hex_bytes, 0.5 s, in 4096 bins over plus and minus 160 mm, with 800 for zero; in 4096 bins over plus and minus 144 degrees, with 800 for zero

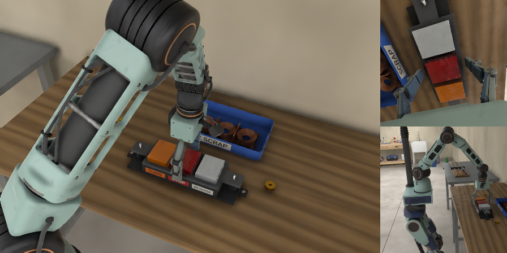R 20 745 660, -1 100 0, -38 0 -92, 113. Base. Camera 1660, 3 68 73, 100 -4 0

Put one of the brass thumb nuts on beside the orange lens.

6FA7974E68008017CF2E5800800800
